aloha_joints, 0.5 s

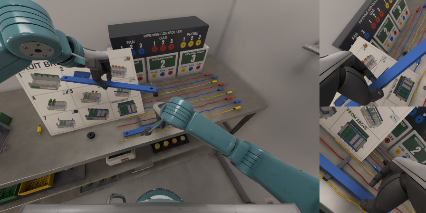R joints 41 12 -57 119 10 -99 46, 423 -2 901, 0 -1 -100, 95 30 0, 20, tips 15 23 124, 15 71 125, 6 44 74. L joints 84 50 -60 128 62 -95 61, 464 179 1083, 1 0 -100, -99 15 0, 8, tips 15 -31 124, 15 -62 125, 7 -45 63. Torso joints 309. Base. Head 0 52. Camera 143 0 1358, 62 0 -78, 0 -100 0
[1.474, 0.867, -1.047, 2.231, 1.074, -1.652, 1.060, 0.08, 0.015, -0.031, 0.124, 0.015, -0.062, 0.125, 0.007, -0.045, 0.063, 0.709, 0.208, -0.987, 2.070, 0.178, -1.722, 0.799, 0.20, 0.015, 0.023, 0.124, 0.015, 0.071, 0.125, 0.006, 0.044, 0.074, 0.309, 0.000, 0.000, 0.000, -0.002, 0.901]

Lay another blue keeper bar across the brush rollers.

[1.474, 0.867, -1.047, 2.231, 1.074, -1.652, 1.060, 0.00, 0.016, -0.049, 0.118, 0.018, -0.044, 0.119, 0.007, -0.045, 0.063, 0.667, 0.236, -1.004, 2.032, 0.150, -1.637, 0.798, 0.19, 0.015, 0.025, 0.124, 0.015, 0.070, 0.125, 0.006, 0.044, 0.074, 0.309, 0.000, 0.000, 0.000, -0.002, 0.901]
